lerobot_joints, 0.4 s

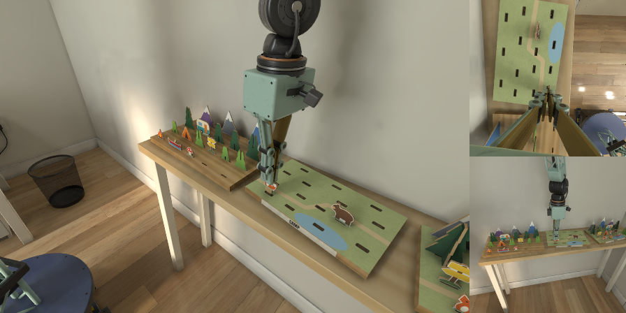R joints -16 63 93 -1 25 54, 829 235 842, 0 -1 -100, -59 -80 1, 3. Torso joints 307. Camera 844 -232 1184, -18 82 -54, 98 21 0
{"j1.pos": -16.5, "j2.pos": 63.0, "j3.pos": 92.6, "j4.pos": -0.8, "j5.pos": 24.6, "j6.pos": 53.6, "grip.pos": 1, "t1.pos": 306.9}

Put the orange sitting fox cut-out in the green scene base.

{"j1.pos": -16.5, "j2.pos": 64.6, "j3.pos": 92.2, "j4.pos": -0.8, "j5.pos": 23.2, "j6.pos": 53.7, "grip.pos": 0, "t1.pos": 306.9}
